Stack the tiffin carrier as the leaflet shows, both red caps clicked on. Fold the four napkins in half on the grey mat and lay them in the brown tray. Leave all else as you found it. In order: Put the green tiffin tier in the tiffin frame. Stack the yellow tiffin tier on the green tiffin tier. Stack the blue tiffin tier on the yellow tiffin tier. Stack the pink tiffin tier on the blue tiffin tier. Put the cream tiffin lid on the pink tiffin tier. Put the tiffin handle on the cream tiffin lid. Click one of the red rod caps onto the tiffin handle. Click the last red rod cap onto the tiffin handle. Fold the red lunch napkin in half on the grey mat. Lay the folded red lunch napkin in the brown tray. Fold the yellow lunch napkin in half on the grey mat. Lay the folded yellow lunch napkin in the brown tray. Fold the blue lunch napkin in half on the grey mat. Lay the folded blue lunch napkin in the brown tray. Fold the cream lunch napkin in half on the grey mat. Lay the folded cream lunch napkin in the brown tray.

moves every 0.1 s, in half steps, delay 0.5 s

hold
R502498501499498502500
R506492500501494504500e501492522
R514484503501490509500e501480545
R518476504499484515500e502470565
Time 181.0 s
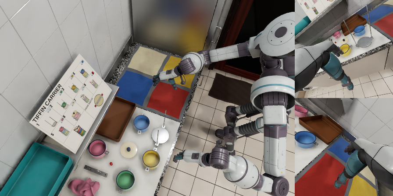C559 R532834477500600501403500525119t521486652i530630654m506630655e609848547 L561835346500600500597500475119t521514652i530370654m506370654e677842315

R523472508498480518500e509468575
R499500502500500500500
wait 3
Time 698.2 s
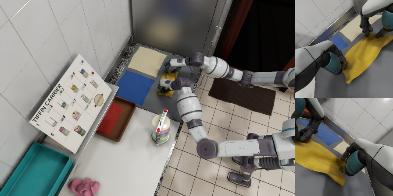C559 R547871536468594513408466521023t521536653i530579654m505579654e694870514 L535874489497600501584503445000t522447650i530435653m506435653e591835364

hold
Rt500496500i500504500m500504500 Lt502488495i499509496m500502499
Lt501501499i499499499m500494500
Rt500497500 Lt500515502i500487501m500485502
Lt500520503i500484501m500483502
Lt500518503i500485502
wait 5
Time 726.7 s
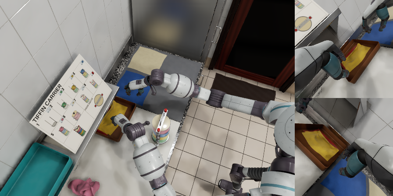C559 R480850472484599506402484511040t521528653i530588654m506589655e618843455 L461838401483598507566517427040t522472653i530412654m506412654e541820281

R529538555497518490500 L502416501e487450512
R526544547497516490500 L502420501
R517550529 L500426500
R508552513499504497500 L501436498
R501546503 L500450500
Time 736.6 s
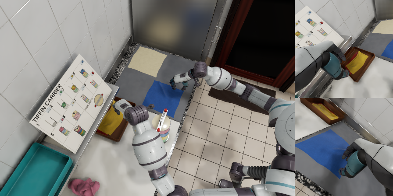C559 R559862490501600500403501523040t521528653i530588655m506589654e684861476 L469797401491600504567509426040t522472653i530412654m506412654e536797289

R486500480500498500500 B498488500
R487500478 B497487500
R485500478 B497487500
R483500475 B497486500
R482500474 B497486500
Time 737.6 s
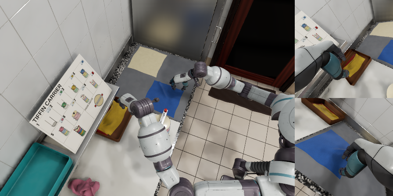C559 R559862490501600500402501522040t521528653i530588655m506589654e684862483 L475797410491600504567509426040t522472653i530412654m506412654e542797298

R478500471 B497483500
R479500469 B496483500
R480500467 B496482500
R479500469 B496482500
R479500469 B497482500
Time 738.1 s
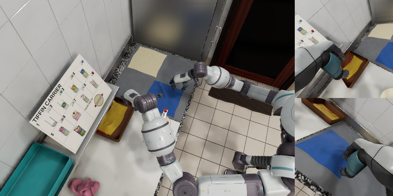C559 R559862489501600500403501522040t521528653i530588655m506589654e683864487 L480797417491600504567509426040t522472653i530412654m506412654e547797305

R477500469 B496482500
R477500469 B496481500
R478500467 B496481500
R480500467 B497482499
R479500469 B497482499
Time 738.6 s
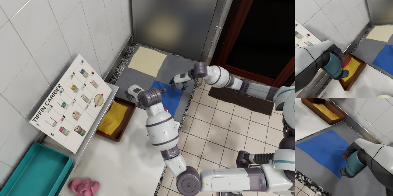C559 R559862489501600500403501522040t521528653i530588655m506589654e682865491 L485797424491600504567509426040t522472653i530412654m506412654e552797313

R477500469 B496482500
R477500469 B496482500
R479500469 B496482500
R480500467 B497482500
R479500469 B497482500
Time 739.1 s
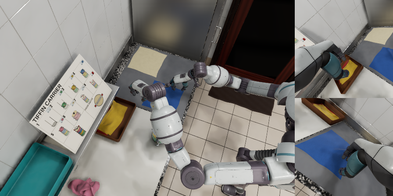C559 R559862489501600500403501522040t521528653i530588655m506589654e681866496 L490797432491600504567509426040t522472653i530412654m506412654e557797321

R478500471500498500500 B497483500
R478500471 B496483500
R481500470 B496483500
R483500471 B496484500
R482498472 B497485500
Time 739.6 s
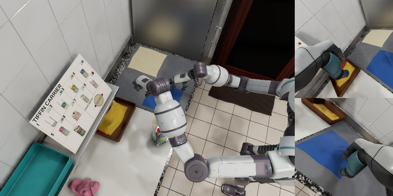C559 R559862489501600500403501522040t521528653i530588655m506589654e680866499 L496797440491600504567509426040t522472653i530412654m506412654e562797328

R480500474 B497485500
R482500474 B497485500
R483502477 B497486500
R485500476 B498486500
R485500478 B498487499
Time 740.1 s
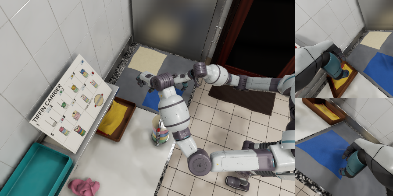C559 R559862489501600500402501522040t521528653i530588655m506589654e680866503 L501797448491600504567509426040t522472653i530412654m506412654e567797336

R486500480 B498488500
R486500480 B497489500
R488498479 B497489500
R490498481 B498490500
R490500486 B498491500
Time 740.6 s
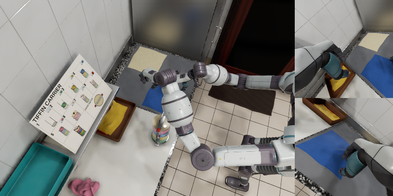C559 R559862488501600500402501522040t521528653i530588655m506589654e679866505 L505797454491600504567509426040t522472653i530412654m506412654e571798342

R488502485 B499492500
R490502486 B499492499
R492500487 B499493500
R493500491 B498494500
R494500492 B499495500
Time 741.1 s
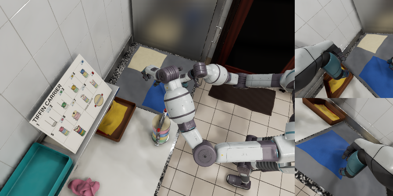C559 R559862488501600500402501522040t521528653i530588655m506589654e679866507 L508797459491600504567509426040t522472653i530412654m506412654e575798347

R496498492 B499496500
R496500494 B499497500
B499497500
R499500497
hold
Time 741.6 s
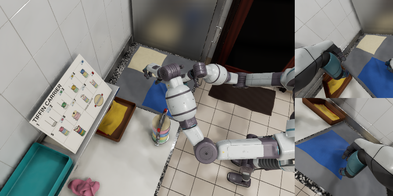C559 R559862489501600500402501522040t521528653i530588655m506589654e679866509 L510797462491600504567509426040t522472653i530412654m506412654e577798350

hold
hold
L508508494500498500500
R501502503 L520514490501496498500
R503504503 L533526484499494497500
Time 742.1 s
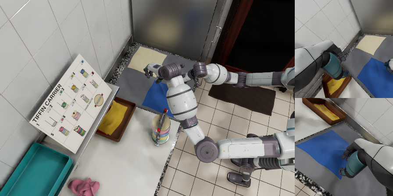C559 R559862489501600500402501522040t521528653i530588655m506589654e679866509 L511797463491600504567509426040t522472653i530412654m506412654e578798351

R502506505 L542534479499492497500
R502506505 L552544474499490496500
R502508505501502503500 L559548470500490494500
R502508505 L560554468498490493500
R502508505 L557558472498490495500
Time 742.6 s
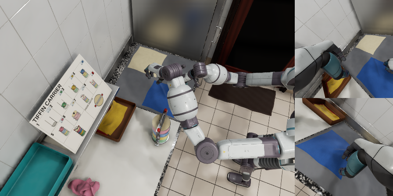C559 R559862489501600500402501522040t521528653i530588655m506589654e679866509 L513798463491600504568509427040t522472653i530412654m506412654e578799350

R502508505 L549566475498490495500e514534460
R501510504 L539574480498490495500
R501510504 L528580482498492495500
R501508503 L519584488499492496500
R501510503 L515584488499494497500
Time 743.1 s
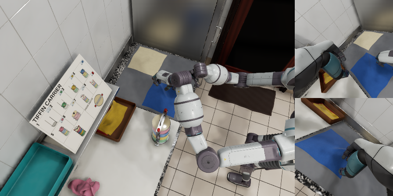C559 R560864490500600500403500523040t521528653i530588655m506589654e681867510 L526809456494600503574506433040t522472653i530412654m506412654e581808340

R499510502 L512586490499494497500
R500510500 L512584490499494497500e519534477
R500510500 L510586489499494497500
R500510500 L510586489499494497500
R502512501 L509586493499494497500
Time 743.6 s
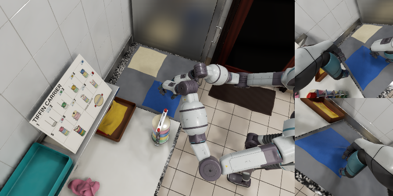C559 R560866491500600500403500523040t521528653i530588655m506589654e682868510 L536828451498600501579503439040t522472653i530412654m506412654e585818332

R502512501 L508586494
R500510500 L505584498500498500500
R500508500 L503580499e519528490
R500508500 L500570500e513520492
R500506500 L498552499
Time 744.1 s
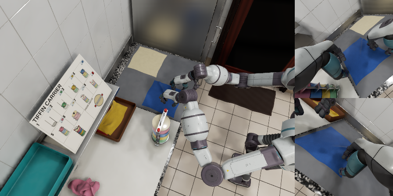C559 R560869491500600500403500523040t521528653i530588655m506589654e684869510 L539849448500600500582500443040t522472653i530412654m506412654e590828327

L500536500
R500500500 L500518500
hold
hold
hold
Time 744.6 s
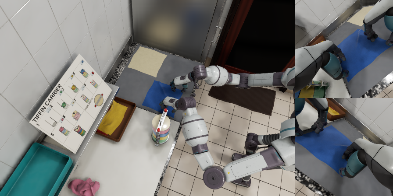C559 R560871492500600500403500523040t521528653i530588655m506589654e685869509 L540870447500600500583500445040t522472653i530412654m506412654e595836324

hold
R498502499
R496504501 L500504500
R496506501 L500506500
R497508501 L500510500
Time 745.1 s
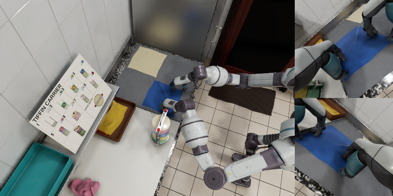C559 R560872492500600500403500523040t521528653i530588655m506589654e685870509 L540875447500600500583500445040t522472653i530412654m506412654e596838324

R498508499 L500508500
R500508500 L500508500
R500508500
R499510502
R499510502500502500500i500501500
hold
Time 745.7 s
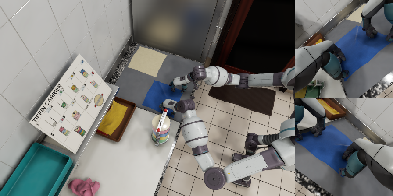C559 R560873492500600500403500523040t521528653i530588655m506589654e685870509 L540876447500600500583500445040t521472653i530412654m506412654e596838324

hold
hold
L499508502501500498500
L499508502499500497500
L499508502499500497500t500501500
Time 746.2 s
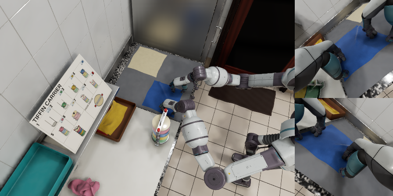C559 R560874491499600500403499523040t521528653i530587655m506588654e685870509 L540876447500600500583500445040t521472653i530412654m506412654e596838324

Ri501502500 L500508500499500497500
Rm500500501 L500510500498500495500
Li500500501m500500501
hold
L500510500
Rt501500501i499499500m500500501
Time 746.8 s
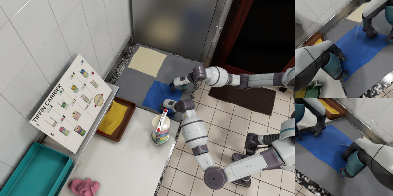C559 R560874491499600500403499523040t521528653i530588654m506589654e685870509 L540876447501600500584499445040t521472653i530412654m506412654e596838324

hold
Rt500503500i499497500m500496500 Lt500497500i500505500m500504500
R502510501t500506500i500496500m500494500 L503510499t500495500i500507500m500505500
R504510499i500496500 L505510498m500505500
R506510500i500495500m500499499 L508510494t500496500i500503499m500506500
R507510498t500507499i500496500 L508510494t500496500m500505500
R506508500t500507499i500495500 L508510494m500506500
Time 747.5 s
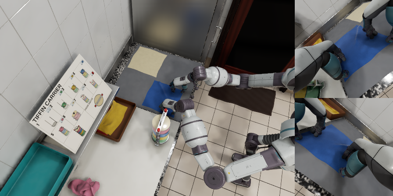C559 R560874492499600500403499523040t521528654i530588654m506588655e685870509 L540876447503600500584498445040t521473653i530412655m506412655e596838325

R504508499i500495500m500501500 L506510496t500496500i500503499m500506500
R504508499t500504500i500495500 L506510496t500497500i500503499m500506499
R504508499t500504500i500495500 L506508496t500496500i500502499m500506499
R506508500t500505500i500494500 L508508494t500496500m500501499
R507510498t500505500i500493500 L508508496i500499500
